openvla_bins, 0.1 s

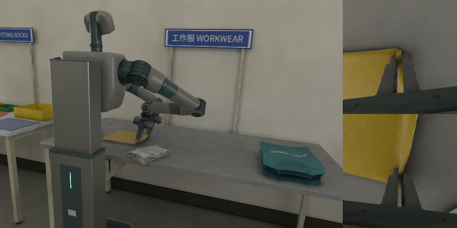R -234 188 1632, -30 91 29, 90 37 -23, 7. L -177 155 1793, -31 91 29, 90 37 -22, 10. Base. Camera 1375, 5 -97 -22

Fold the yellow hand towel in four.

136 128 126 127 129 126 13 135 128 126 127 129 126 12 128 128 128
